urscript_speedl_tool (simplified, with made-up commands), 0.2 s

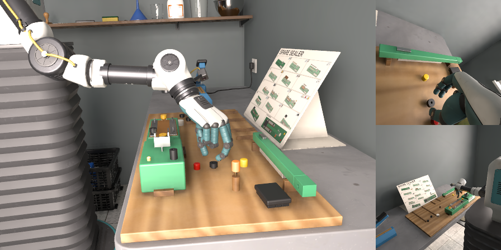R 47 258 677, 0 100 0, 77 0 -63, 29, tips 15 25 124, 23 69 126, 6 69 125, -10 40 66, -22 39 60. Base. Camera 315, -1 27 96, 100 5 0

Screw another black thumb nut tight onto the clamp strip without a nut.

speedl(in_tool([0.004, 0.004, 0.026, 0.00, 0.00, -0.02]), a=5)
rq_move(177)
set_thumb([0.000, 0.000, 0.000])
set_index([0.000, 0.000, 0.000])
set_middle([0.000, 0.000, 0.000])
set_ring([0.000, 0.000, 0.000])
set_little([0.000, 0.000, 0.000])
set_base([0.000, 0.000, 0.00])
